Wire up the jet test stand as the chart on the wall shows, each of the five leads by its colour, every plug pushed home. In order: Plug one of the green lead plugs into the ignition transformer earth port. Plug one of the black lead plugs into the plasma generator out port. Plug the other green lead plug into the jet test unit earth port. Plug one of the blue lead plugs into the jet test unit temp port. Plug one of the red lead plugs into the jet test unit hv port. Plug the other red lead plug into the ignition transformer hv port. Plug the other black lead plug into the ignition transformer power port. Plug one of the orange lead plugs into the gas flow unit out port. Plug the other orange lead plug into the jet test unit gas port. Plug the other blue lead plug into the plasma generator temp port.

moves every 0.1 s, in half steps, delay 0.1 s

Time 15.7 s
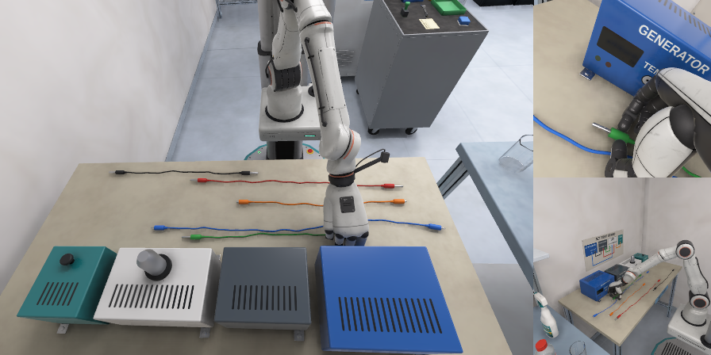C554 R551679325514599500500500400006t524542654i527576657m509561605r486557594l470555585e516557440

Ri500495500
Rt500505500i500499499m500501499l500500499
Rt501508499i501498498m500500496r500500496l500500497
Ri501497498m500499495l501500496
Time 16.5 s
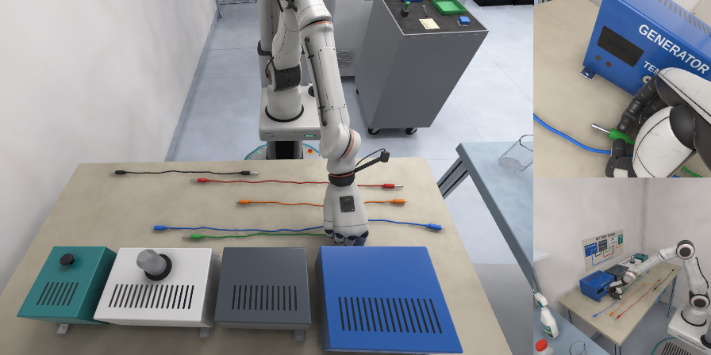C554 R552679325516599500500500400003t524544654i527574657m509561597r486557587l470557578e516557440

R497506503500500485500
R498506501499500487500m500501498r499502498
R498506501499500487500
R499506502500500485500
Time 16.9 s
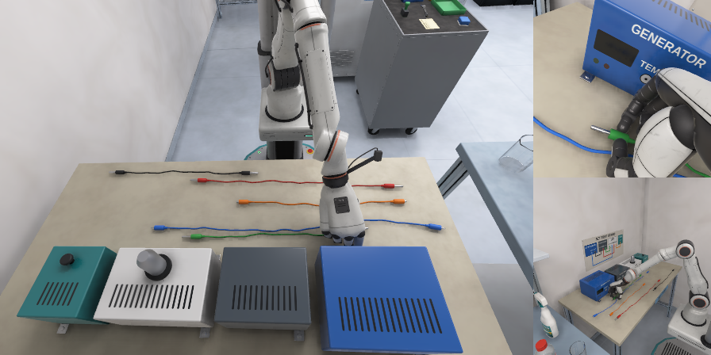C554 R552679325525597500500500400003t524544654i527574657m509562594r486559585l470558577e514557440

R499506502499500483500
R499506502499500483500
R500504500499502483500
R502504501499502483500
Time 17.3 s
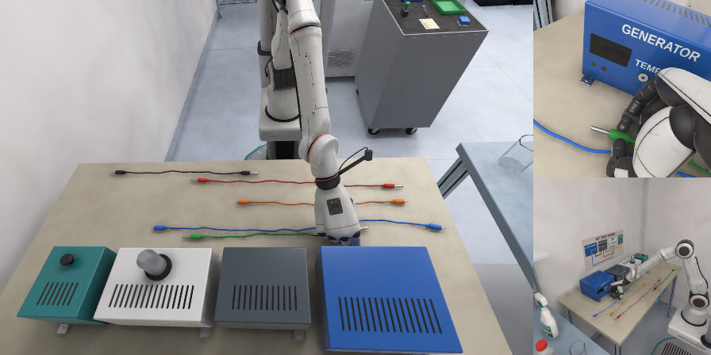C554 R552679325536593500500500400003t523544654i527574657m509562594r486559584l470558577e513557439

R500502500498500485500
R500496500
R502492501499500496500
R502492501
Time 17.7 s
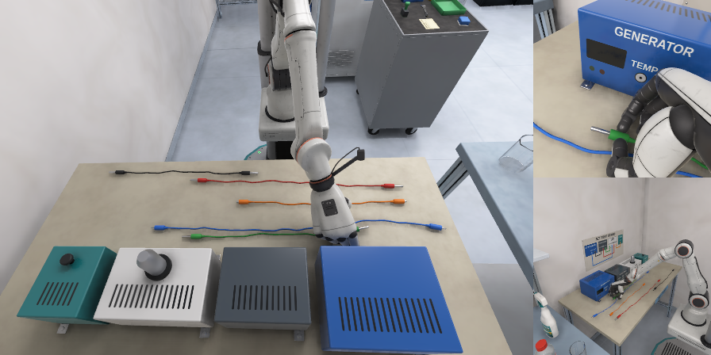C554 R552678325542591500500500400003t523544655i527575657m509562594r486559584l470558577e512557438

hold
hold
hold
R498502501t501506499
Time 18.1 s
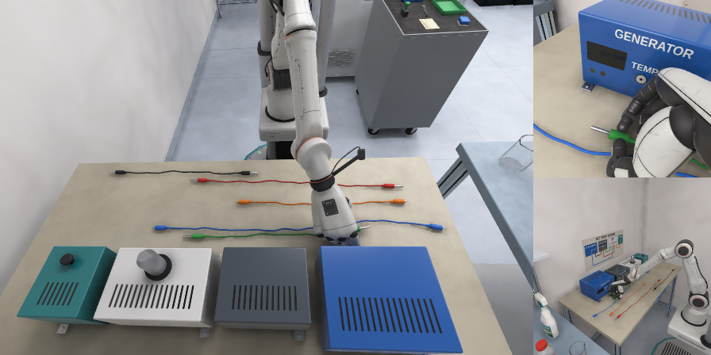C554 R552678325543590500500500400003t524544655i527575657m509562594r486559584l470558577e512557439

R498506501t501504499i499502499m500500503r500500502l501499502
Rt501501499i498510499m500499508r500499507l500500504
R499502502t500499500i498514500m499500507r500500506l500500505
R499502502500500506500t500498500i498512500m499502505r500501505l500500504
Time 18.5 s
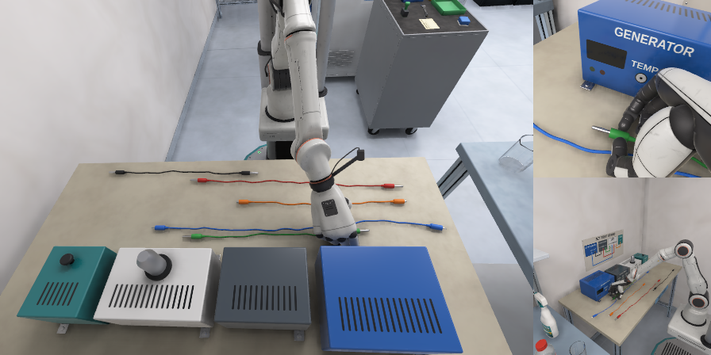C554 R552679325543590500500500400006t524545654i525584656m509562601r486558590l469557581e512557438

R499500502500500515500i499506500m500500503r500500503
R501500502499500516500m500500503l500499502
R501500502499500516500t499498501r500499501
R499500504501500517500t499498501m500500501r500499501l501499501
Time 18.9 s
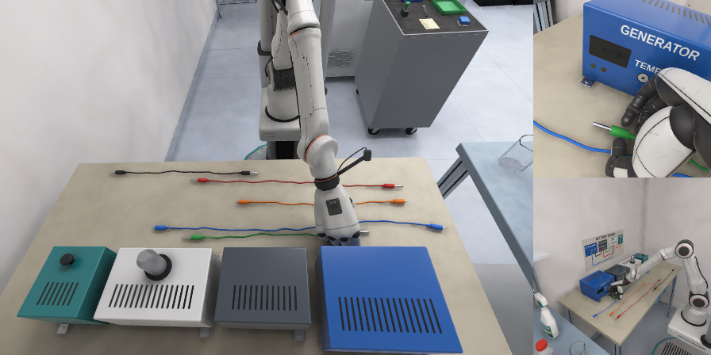C554 R552679325533595500499500400010t525544654i525589656m509562605r486558593l469556584e513557439

R499502504499500516500t499498501i500501501l501499501
R499504502500500515500
R499504502501500513500
R499506502500500515500
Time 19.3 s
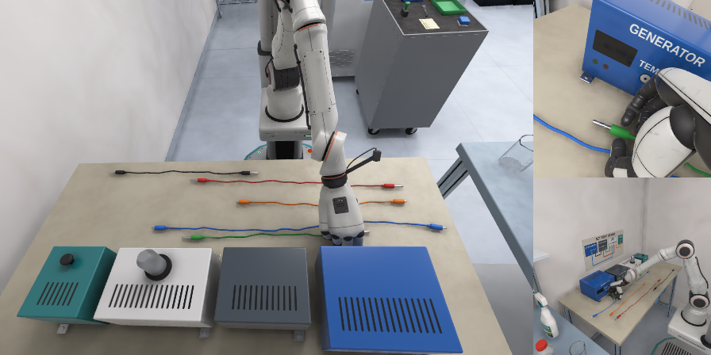C554 R552679325522597500499500400011t525544654i525589656m509562605r486557594l470555584e515557440

R499508502500500515500
R499508502499500512500t498499501i499501501
hold
Rt498499502
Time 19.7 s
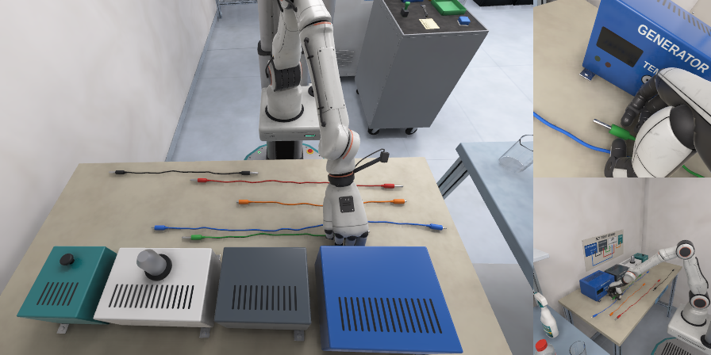C554 R552679325515599499499499400011t525543654i525589656m509562605r486557594l470555584e516557440

R495508503
Rt497500502i499501502
hold
hold
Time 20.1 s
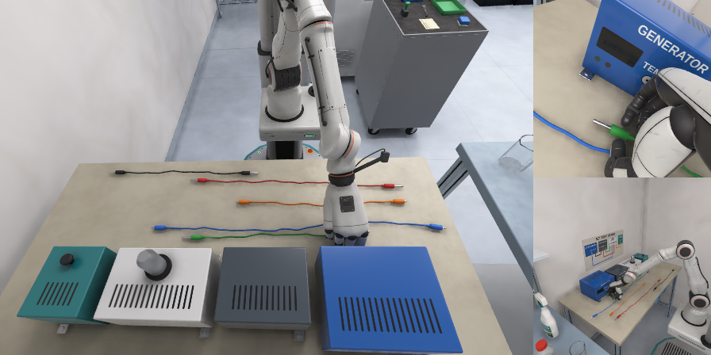C554 R552679325515599499499499400011t525543655i525589657m509562605r486557594l470555584e516557440

R497510503t499504500i500495500
Rt500505500i501494500
hold
Ri501495500
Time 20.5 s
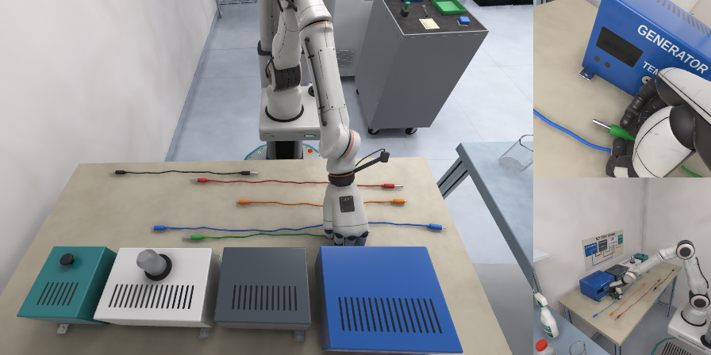C554 R551679325515599499499499400005t525547655i526584657m509562605r486557594l470555584e516557440

Rt500498500i501495500
Ri500495500
Rt500499500i499500500
Rt500503500i500498499m500500499r500500498l500500499
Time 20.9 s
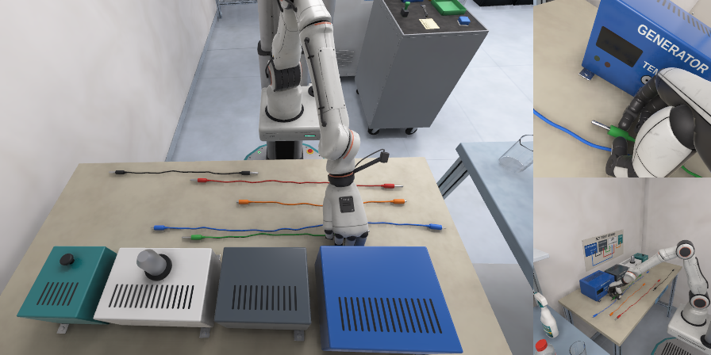C554 R551679325515599499499499400004t525546654i526579656m509562605r486557594l470555584e516557440

Rt500504500m500500495r500500496l501501496
Rr500500496
R499508504501500498500m500500495r500500496l501501496
R499508504502500494500t500503500m500500496r500500496l500501497
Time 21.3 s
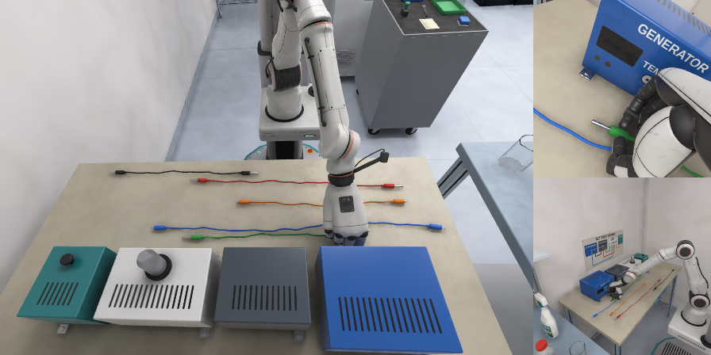C554 R551679325515599499499500400002t524547654i526579656m509562600r486557589l470556580e516557440

R499508504501500490500m500500496r500500496l500501497
R499508504499500487500i500498500m500500496r500501497l500501497
R497508503500500485500
R499508504500500485500r499502498
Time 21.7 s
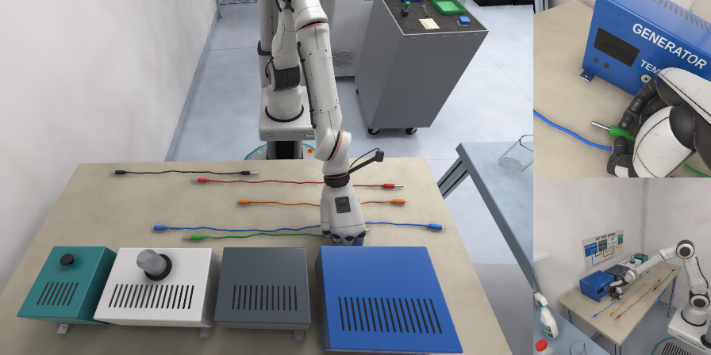C554 R551679325523597500499500400002t524548654i526579656m509562595r486558585l470558576e515557440

R499508502500500485500
R499508502500500485500
R501508502500500485500
R501508502501500484500
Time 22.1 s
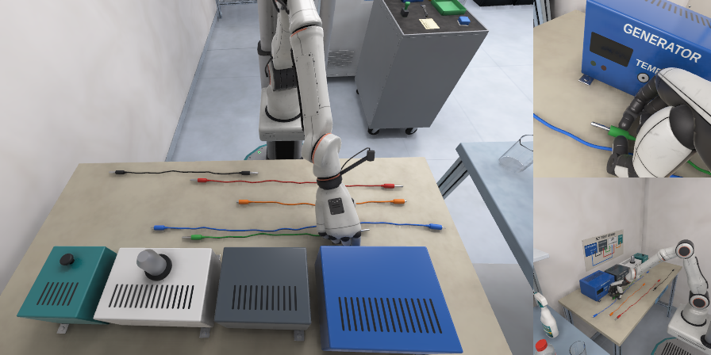C554 R551679325533594500499500400002t524548653i526579656m509562594r486559584l469558576e513557439

R501508502501500484500
R501506502500500485500
R502500501499500489500
R504494501499500496500
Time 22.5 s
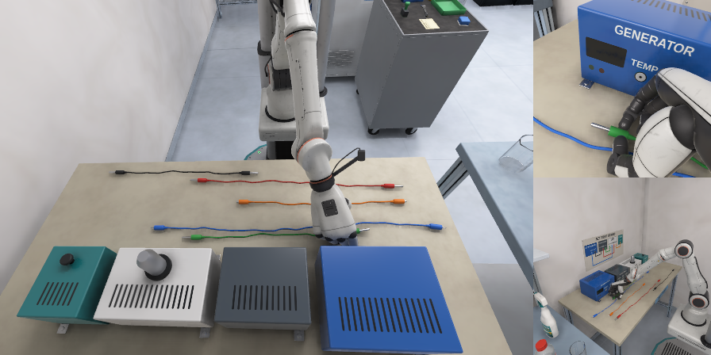C554 R552679325542591500500500400002t524548654i526580657m509562594r486559584l469558576e512557438

Rt501503500i501497499
hold
hold
hold
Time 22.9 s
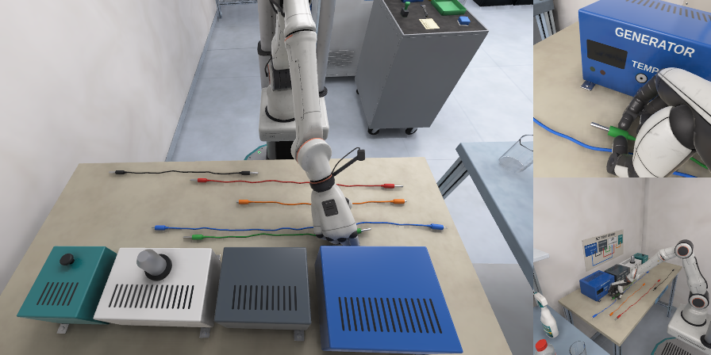C554 R552679325542591500500500400002t525548655i526579657m509562594r486559584l469558576e512557438

R497478503500504500500
R495458505500510500500t501508497i501492496m500500501
R491452510500516500500t501514494i502487493m500501500
R485460515502518501500t502519491i503482490m500501498r500501498l500501499
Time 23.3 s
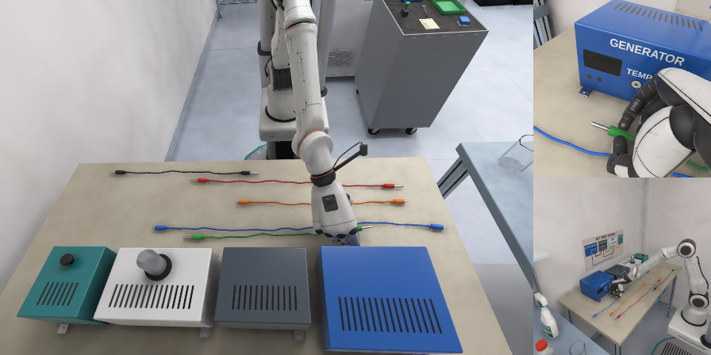C554 R551672326543590497492500400000t524549654i526578656m509562595r486559584l469558576e511555444

R484462514501518502500m500501497r500501497l500501498
R478464512499520502500t503519491m500501496r500501497l500501497
R474474511499518502500i501483490r500501497
R470478510501518502500m500500498
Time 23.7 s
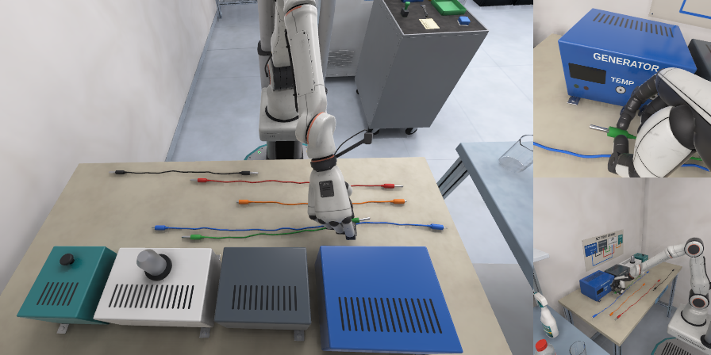C554 R547664328541591490478500402000t524550654i529578656m509564590r486560581l469559573e511552453

R470480510501518502500
R466480509501520502500
R460482508501520502500
R457484506499520502500
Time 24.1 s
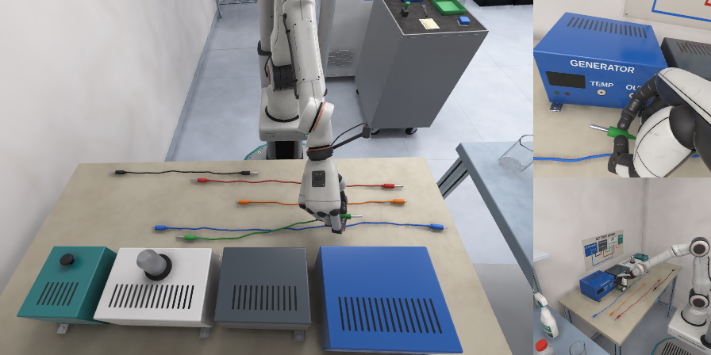C554 R540660329539591485464500407000t524550654i528578656m509564589r486560580l469559573e510551459

R454488508499522502500
R446488508501526502500
R438488507501532502500
R429490507501536504500
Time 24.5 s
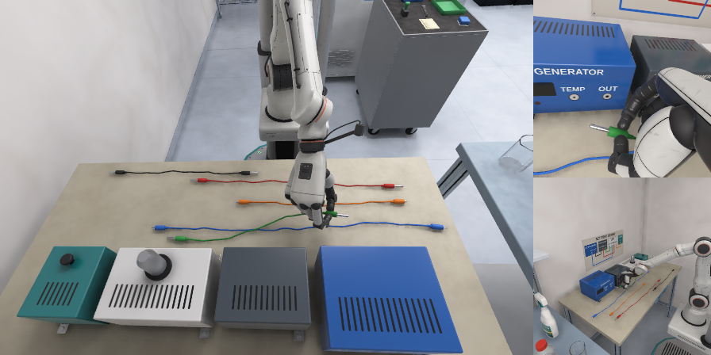C554 R529658330536591478447500415000t524550654i528578656m509564589r486560580l469559573e509550464

R427494507501536504500
R426496506501536504500
R426498504501538502500
R424500503501538502500
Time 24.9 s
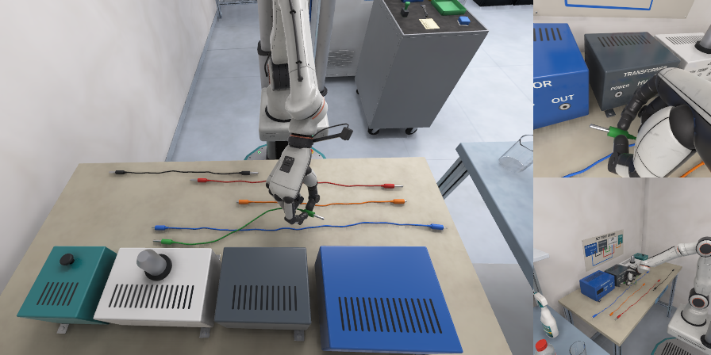C554 R513657331528591470426500433000t524550654i528578656m509564589r486560580l469559573e508550466

R426500504501538502500
R428500505503538503500
R428500505503538503500
R427502502501536504500
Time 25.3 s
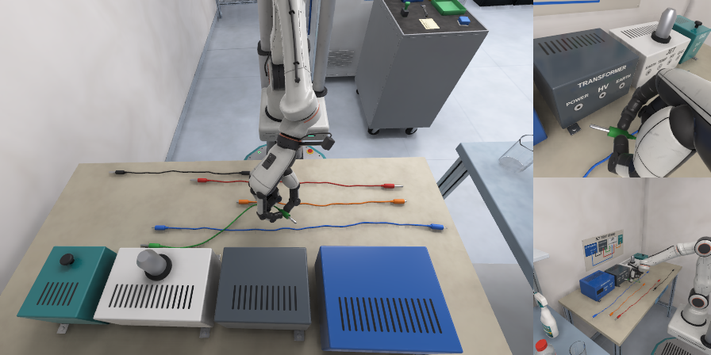C554 R497657332518592465411501455000t524550654i528578656m509564589r486560580l469559573e508550464

R425504500501538502500
R428506496503538503500
R432510491503538503500t505519491r500501499
R441520481501538502500
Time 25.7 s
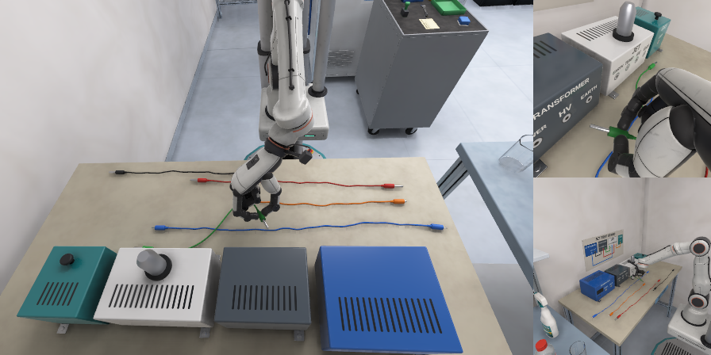C554 R482658330507592462402500481000t524550654i528578656m509564589r486561580l469559573e508551456

R452532470501536502500
R473538470501528502500
R490536476501518502500
R499522489
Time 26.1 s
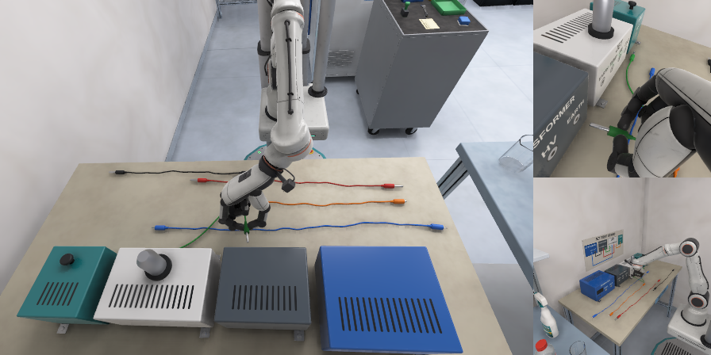C554 R474665324499593462400500502000t525550654i528578656m509564589r486561580l469559573e508556442

R499508498500502500500
hold
hold
hold
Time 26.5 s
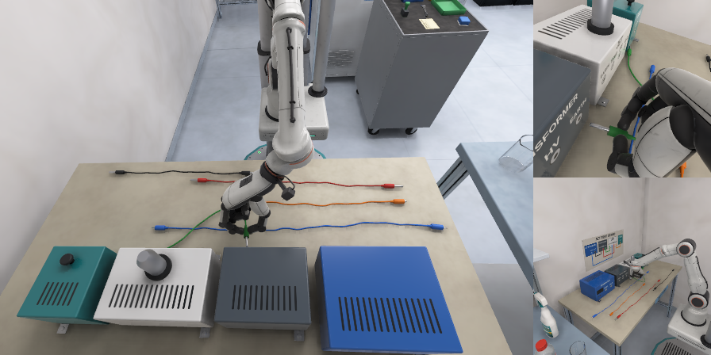C554 R474667323499593462400500503000t525550654i528578656m509564589r486561580l469559573e508556440

hold
hold
hold
R501498498506506500500
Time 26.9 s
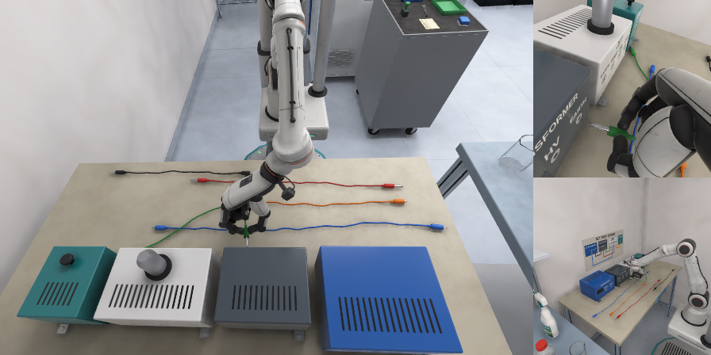C554 R474667323499593462400500503000t525550654i528578656m509564589r486561580l469559573e508556440

R500498494513512499500
R501500490516514501500
R499500489518516501500
R501500490516514501500
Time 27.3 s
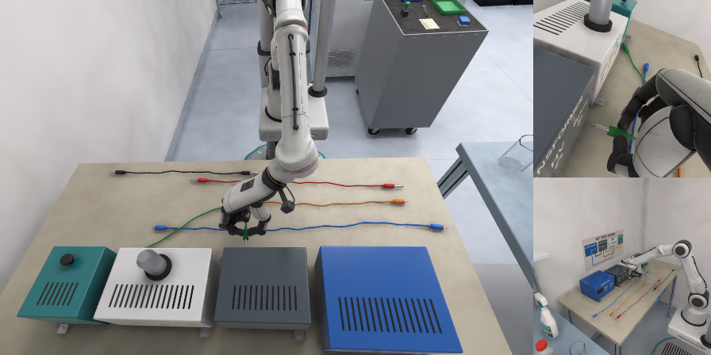C554 R474667322495596474401499513000t525550654i528578656m509564589r486561580l469559573e509560432

R500500492513512499500
hold
hold
hold
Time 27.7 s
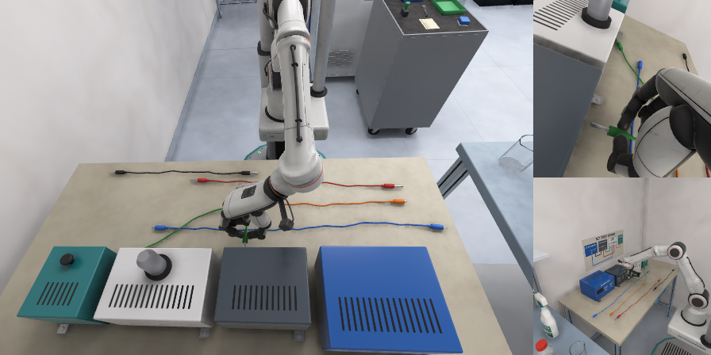C554 R474667321494598479402498518000t525550654i528578656m509564589r486561580l469559573e509563427

hold
hold
R500498494501500498500
R501498484502500499500
R499500481
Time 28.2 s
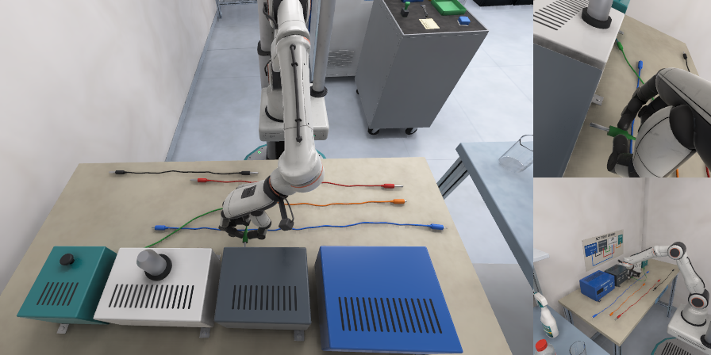C554 R474667320495598480402498518000t525550654i528578656m509564589r486561580l469559573e509564426

R499498481
R498498485
R500498485
hold
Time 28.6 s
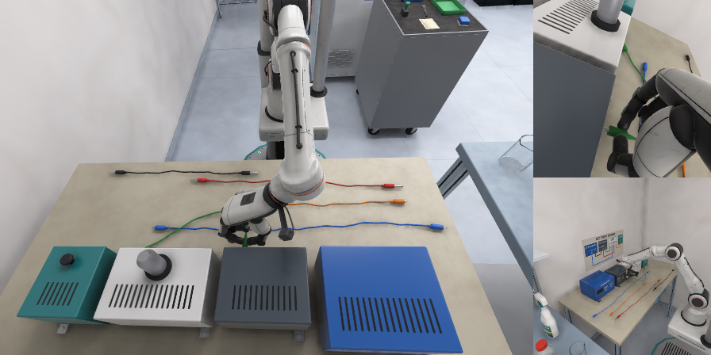C554 R474667316495598481402498518000t524550654i528578656m509564589r486561580l469559573e509566422

R499498496
hold
hold
R501498496492494500500
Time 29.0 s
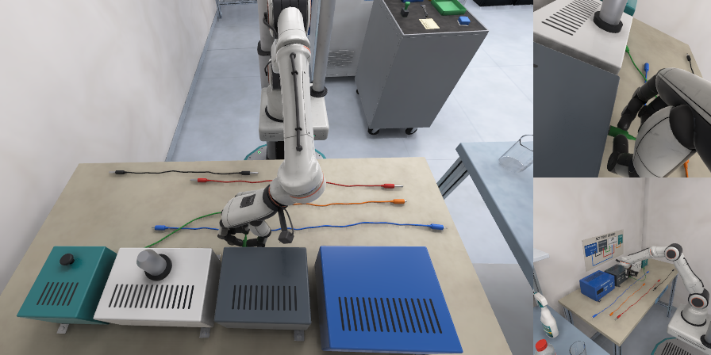C554 R474667315495598481402498518000t524550654i528578656m509564589r486561580l469559573e509567422

R500498492484488499500
R501498490479482500500
R502498484479480500500
R504498480484486499500
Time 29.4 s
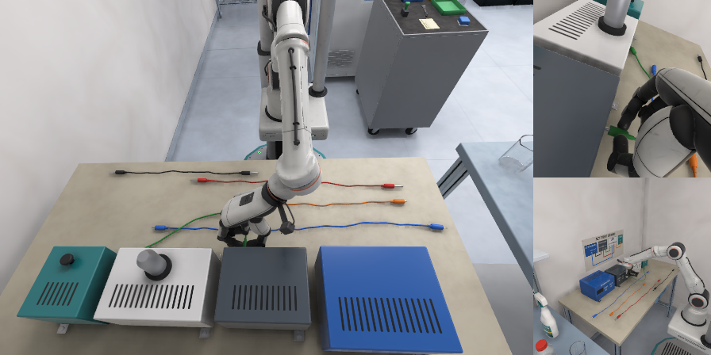C554 R474668313497595469400500509000t525550654i527578656m509564589r486561580l469559573e508562429

R503500476490490499500t505519491
R502500471494494500500t502518491
R503498474
R504498480
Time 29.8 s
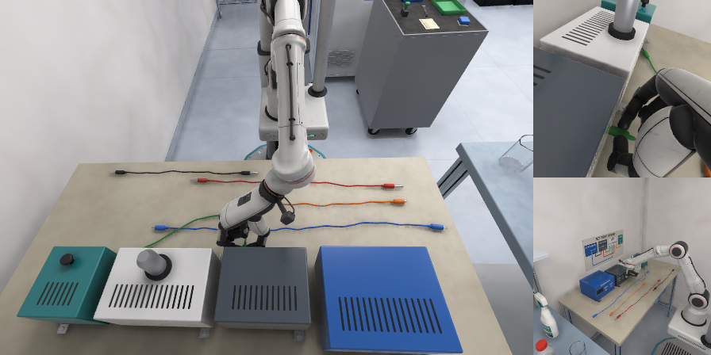C554 R474667310499593463400501504000t523550654i527578656m509564589r486561580l469559573e508562429

hold
hold
R503500497
R501500504
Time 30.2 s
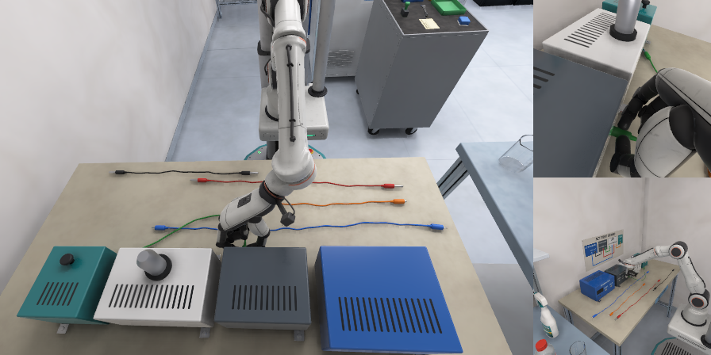C554 R474667309499593462400501504000t521551654i527579656m509564589r486561580l469559573e508562429

R501500504
hold
hold
Rt502509496i501490495
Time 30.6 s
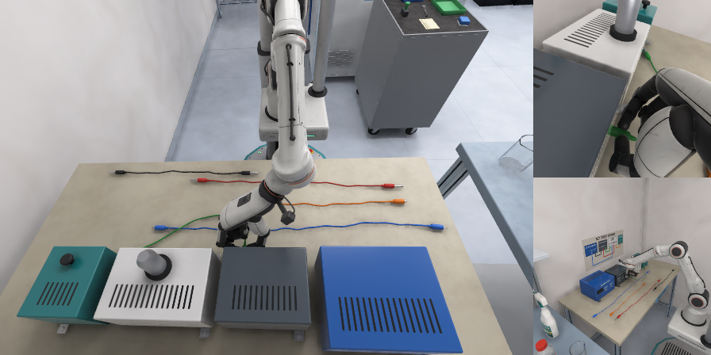C554 R474667310499593462400500503000t522550654i528579657m509564589r486561580l469559573e508562429

R502500501t499500500i500499500
R502500499t500499500i500501500
Rt500499500i500501500
Rt501498500i500501500
R501496504t500497500i500502500
R499488518500498500500t501493500i499508499m500499506r500497504l501498503
